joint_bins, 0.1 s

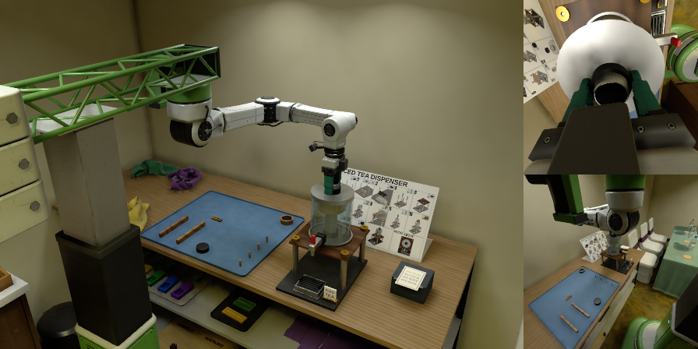R joints 5 85 88 97 -86 -92 -11, 601 -388 352, 0 0 -100, -100 1 0, 57. Torso joints 614. Base. Camera -749 -924 1073, 77 47 -42, 52 -86 -2

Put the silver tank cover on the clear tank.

128 128 128 128 129 128 128 191 128 128 128 128
